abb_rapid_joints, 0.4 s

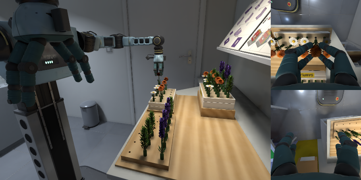R joints 138 55 -124 107 -64 90 135, 439 -250 347, 0 0 -100, 0 100 0, 112, tips 19 -66 131, 19 66 131, -19 66 131, -19 -66 131. L joints 67 87 -69 89 89 -88 -84, 417 532 199, 0 0 -100, -9 100 0, 13, tips 19 14 130, 19 -15 131, -19 -15 130, -19 14 131. Torso joints 728. Base. Camera 685 -422 413, -41 85 -32, 91 42 -6
T_ROB_R: MoveAbsJ [137.7,54.6,-123.9,107.3,-63.6,89.6,134.5], vmax, fine, tool0;
T_ROB_R: g_MoveTo 111.7;
T_ROB_R: Set_thumb [18.6,-65.9,131.1];
T_ROB_R: Set_index [18.6,65.7,131.2];
T_ROB_R: Set_middle [-18.6,65.7,131.2];
T_ROB_R: Set_ring [-18.6,-65.7,131.2];
T_ROB_L: MoveAbsJ [67.1,87.4,-68.9,88.8,89.0,-87.9,-83.7], vmax, fine, tool0;
T_ROB_L: g_MoveTo 12.9;
T_ROB_L: Set_thumb [19.0,14.3,130.3];
T_ROB_L: Set_index [18.6,-14.8,130.6];
T_ROB_L: Set_middle [-18.6,-15.2,130.3];
T_ROB_L: Set_ring [-18.6,14.4,131.2];
Set_torso [728.2];
Set_base [0.0,0.0,0.0];

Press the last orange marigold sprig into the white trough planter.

T_ROB_R: Set_thumb [18.6,-65.8,131.2];
T_ROB_L: MoveAbsJ [66.1,87.5,-69.6,89.0,89.0,-86.2,-83.5], vmax, fine, tool0;
T_ROB_L: g_MoveTo 0.0;
T_ROB_L: Set_thumb [18.8,10.5,129.3];
T_ROB_L: Set_index [18.6,-7.3,128.0];
T_ROB_L: Set_middle [-18.6,-8.4,128.3];
T_ROB_L: Set_ring [-18.6,7.6,128.3];
Set_base [0.0,-0.1,0.0];
